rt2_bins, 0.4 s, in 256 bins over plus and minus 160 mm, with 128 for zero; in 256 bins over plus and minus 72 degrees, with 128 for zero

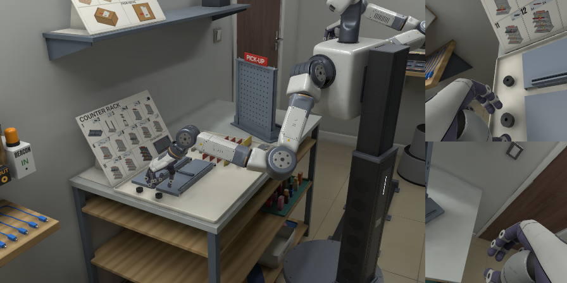R 359 -421 399, 2 7 -100, 100 -1 2, 17, tips 15 31 125, 24 63 125, 6 63 126, -10 40 66, -22 39 59. L 353 684 61, 1 1 -100, -74 -68 -1, 40, tips 15 -19 124, 24 -74 125, 6 -75 125, -10 -40 66, -22 -39 60. Base. Camera -705 1448 791, 66 -64 -40, -70 -71 -2

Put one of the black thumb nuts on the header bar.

0 129 128 126 126 128 126 211 128 128 128 128 128 128 128 128 128 128 128 128 128 128 128 132 134 122 127 129 131 149 128 128 128 128 128 128 128 128 128 128 128 128 128 128 128 128 128 128
